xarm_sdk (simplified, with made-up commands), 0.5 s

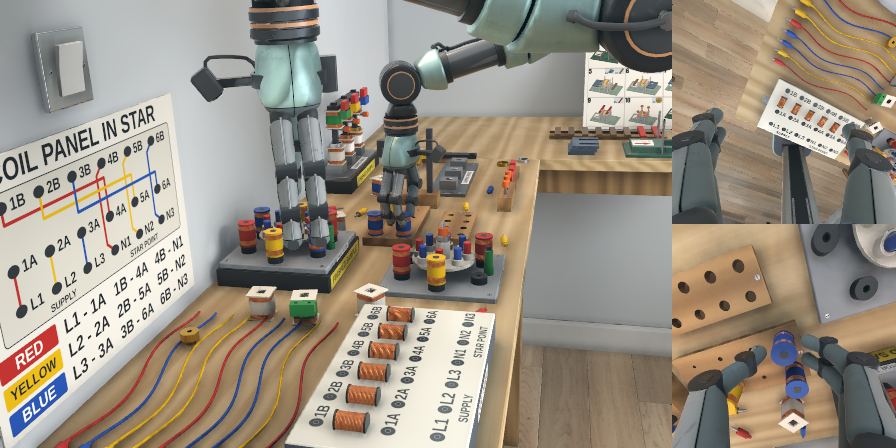R 375 -479 857, 0 0 -100, 62 78 0, 38, tips 0 -28 146, 12 26 146, -12 27 147. L 599 128 1081, 0 0 -100, 0 -100 0, 126, tips 0 75 145, 12 -74 147, -12 -74 147. Base. Camera 639 792 1288, -10 -94 -32, -99 13 -5
right.set_servo_cartesian([375.1, -479.4, 857.2, 179.8, -0.1, 141.3])
right.set_gripper_position(254)
right.move_thumb(0.0, -28.0, 145.5)
right.move_index(11.5, 26.4, 146.1)
right.move_middle(-11.5, 27.0, 146.8)
left.set_servo_cartesian([598.8, 128.3, 1081.2, -179.9, 0.1, 0.1])
left.set_gripper_position(850)
left.move_thumb(0.0, 75.1, 145.4)
left.move_index(11.5, -74.1, 146.5)
left.move_middle(-11.5, -74.1, 146.5)
base.move(0.0, 0.0, 0.0)

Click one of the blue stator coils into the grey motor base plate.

right.set_servo_cartesian([375.5, -480.5, 845.7, 179.8, -0.1, 141.4])
right.set_gripper_position(253)
right.move_thumb(0.0, -28.0, 145.6)
right.move_index(11.5, 25.7, 146.1)
right.move_middle(-11.5, 26.9, 146.8)
left.set_servo_cartesian([598.9, 128.4, 1081.1, -180.0, 0.1, 0.1])
base.move(-0.1, -0.1, 0.0)
